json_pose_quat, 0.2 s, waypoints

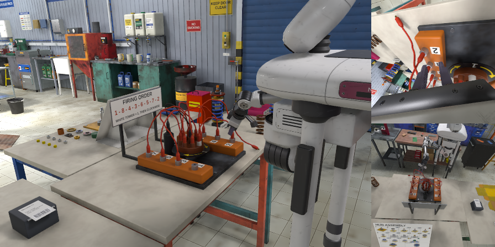R 672 -338 160, 50 -29 -81, -14 90 -41, 28. Base. Camera -129 823 662, 66 -69 -31, -73 -68 -4
{"arm": {"position": [0.672, -0.338, 0.160], "rotation": [0.243, -0.122, 0.945, -0.184], "gripper": 0.028}, "base": [0.000, 0.000, 0.000]}

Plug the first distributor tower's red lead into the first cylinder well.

{"arm": {"position": [0.663, -0.390, 0.153], "rotation": [0.141, -0.238, 0.947, -0.163]}}
